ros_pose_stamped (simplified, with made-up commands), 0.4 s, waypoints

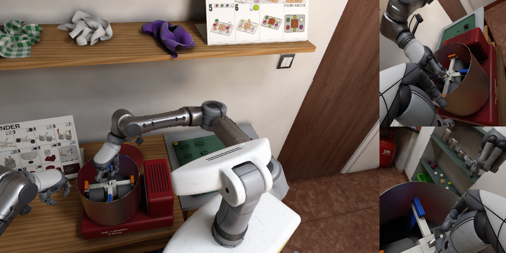R 572 9 1052, -5 5 -100, -13 99 5, 4, tips 18 38 122, 18 71 124, 7 47 73, -11 45 64. L 552 195 1128, 9 1 -100, -13 99 0, 10, tips 15 -32 134, 16 -70 136, 7 -46 80, -11 -43 71. Base. Camera -50 270 1915, 49 -55 -67, -69 -72 7
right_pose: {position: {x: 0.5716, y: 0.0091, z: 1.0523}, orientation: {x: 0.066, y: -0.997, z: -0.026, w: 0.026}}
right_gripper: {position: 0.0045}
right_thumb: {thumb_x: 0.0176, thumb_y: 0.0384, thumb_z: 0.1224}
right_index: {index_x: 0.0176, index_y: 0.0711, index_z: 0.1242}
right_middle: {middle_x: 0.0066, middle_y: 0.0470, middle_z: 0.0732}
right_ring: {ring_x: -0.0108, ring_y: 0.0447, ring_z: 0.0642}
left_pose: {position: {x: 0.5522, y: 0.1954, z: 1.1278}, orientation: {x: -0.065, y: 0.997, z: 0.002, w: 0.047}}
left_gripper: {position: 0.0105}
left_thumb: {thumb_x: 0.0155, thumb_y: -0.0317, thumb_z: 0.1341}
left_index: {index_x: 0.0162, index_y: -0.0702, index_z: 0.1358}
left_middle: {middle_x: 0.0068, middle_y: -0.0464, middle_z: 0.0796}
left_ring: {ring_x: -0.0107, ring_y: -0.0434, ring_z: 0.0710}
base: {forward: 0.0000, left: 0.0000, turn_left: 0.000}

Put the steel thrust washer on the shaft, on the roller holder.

right_pose: {position: {x: 0.5714, y: 0.0096, z: 1.0458}, orientation: {x: 0.066, y: -0.997, z: -0.024, w: 0.022}}
right_gripper: {position: 0.0000}
right_thumb: {thumb_x: 0.0186, thumb_y: 0.0422, thumb_z: 0.1210}
right_index: {index_x: 0.0187, index_y: 0.0667, index_z: 0.1221}
right_middle: {middle_x: 0.0066, middle_y: 0.0470, middle_z: 0.0733}
right_ring: {ring_x: -0.0108, ring_y: 0.0447, ring_z: 0.0643}
left_pose: {position: {x: 0.5523, y: 0.1948, z: 1.1278}, orientation: {x: -0.065, y: 0.997, z: 0.004, w: 0.043}}
left_gripper: {position: 0.0114}
left_thumb: {thumb_x: 0.0153, thumb_y: -0.0308, thumb_z: 0.1336}
left_index: {index_x: 0.0160, index_y: -0.0698, index_z: 0.1357}
left_middle: {middle_x: 0.0069, middle_y: -0.0467, middle_z: 0.0791}
left_ring: {ring_x: -0.0107, ring_y: -0.0434, ring_z: 0.0711}
base: {forward: -0.0005, left: 0.0000, turn_left: 0.000}
